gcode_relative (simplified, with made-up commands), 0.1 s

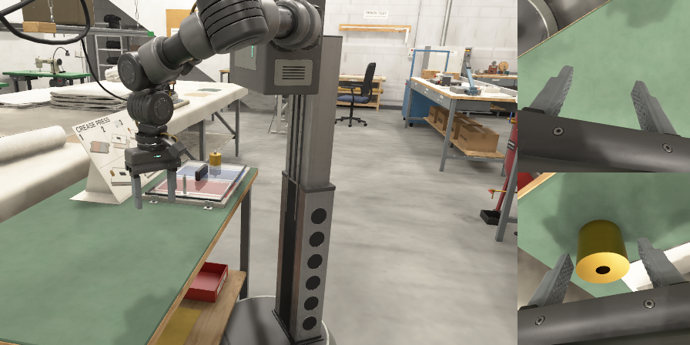R 454 -629 29, 25 24 -94, -70 71 0, 76. L 458 367 207, 0 0 -100, 95 32 0, 69. Base. Camera 533 1229 553, -33 -89 -31, -94 34 3

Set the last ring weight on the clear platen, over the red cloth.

T1 G91 G1 X-0.5 Y-0.2 Z-1.2
